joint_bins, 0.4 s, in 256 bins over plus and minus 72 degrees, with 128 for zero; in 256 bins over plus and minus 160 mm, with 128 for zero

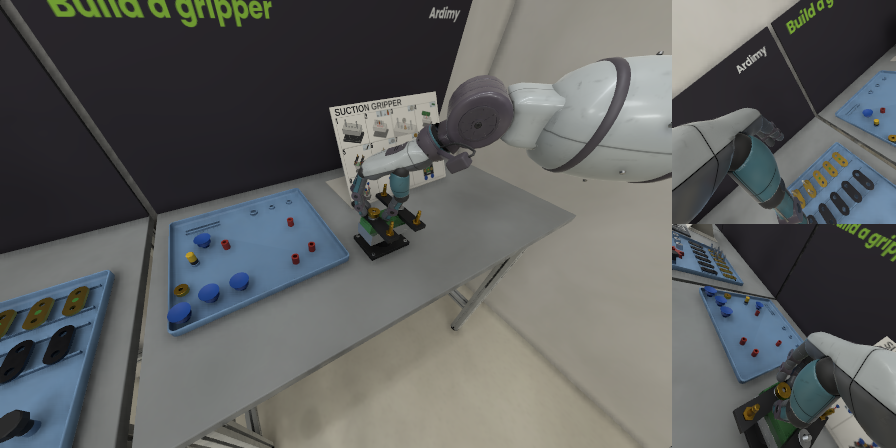R joints 145 73 -107 129 91 -50 9, 604 -213 126, 4 2 -100, 67 74 4, 30, tips 21 32 153, 34 83 155, 9 83 154. L joints 45 82 37 116 88 -104 21, 505 547 357, 0 0 -100, -100 0 0, 119, tips 21 14 152, 30 -130 154, 6 -130 154. Torso joints 364. Base. Head -15 42. Camera 238 -22 441, 72 -19 -67, -26 -97 0

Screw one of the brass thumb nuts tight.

122 125 133 118 157 124 81 65 129 128 128 128 128 128 128 128 128 128 128 128 128 128 128 128 255 128 128 128 128 128 128 128 128 128 128 128 128 128 128 128
